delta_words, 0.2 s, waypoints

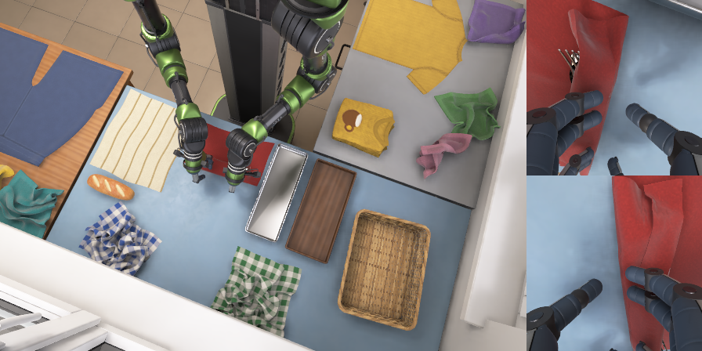R -207 1227 309, 13 99 -5, 35 0 94, 24, tips 0 -21 145, 12 20 147, -12 20 147. L -98 1214 278, -13 99 5, -16 3 -99, 24, tips 0 21 146, 12 -20 147, -12 -20 146. Base. Camera 1268, 1 97 23, 100 -1 0

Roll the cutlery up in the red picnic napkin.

R right 1 down 1 near 1 close 1t500500500i500500500m500499500 L down 1 close 1t500500499i500500500m500501500 B500500500
